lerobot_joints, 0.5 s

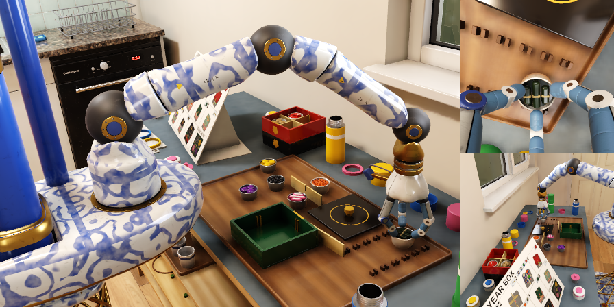R joints 18 67 -17 64 19 52 -26, 595 -266 51, 0 -1 -100, 98 -18 0, 36, tips 0 -26 145, 24 12 146, -23 12 146. Torso joints 555. Base. Camera -153 -939 725, 40 81 -43, 88 -47 -8
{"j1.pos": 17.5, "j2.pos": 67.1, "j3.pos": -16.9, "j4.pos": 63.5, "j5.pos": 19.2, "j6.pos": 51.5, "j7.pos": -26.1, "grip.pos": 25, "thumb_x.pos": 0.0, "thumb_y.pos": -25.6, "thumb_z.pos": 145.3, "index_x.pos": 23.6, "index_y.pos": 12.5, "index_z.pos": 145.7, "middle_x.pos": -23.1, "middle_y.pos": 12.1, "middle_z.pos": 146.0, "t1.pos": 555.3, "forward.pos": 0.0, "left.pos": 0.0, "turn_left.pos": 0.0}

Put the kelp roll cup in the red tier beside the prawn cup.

{"j1.pos": 17.2, "j2.pos": 64.1, "j3.pos": -17.3, "j4.pos": 64.4, "j5.pos": 18.6, "j6.pos": 53.6, "j7.pos": -25.8, "grip.pos": 15, "thumb_x.pos": 0.0, "thumb_y.pos": -20.4, "thumb_z.pos": 143.4, "index_x.pos": 12.4, "index_y.pos": 7.7, "index_z.pos": 141.7, "middle_x.pos": -11.3, "middle_y.pos": 7.2, "middle_z.pos": 141.8, "t1.pos": 555.4, "forward.pos": -0.1, "left.pos": -0.1, "turn_left.pos": 0.0}
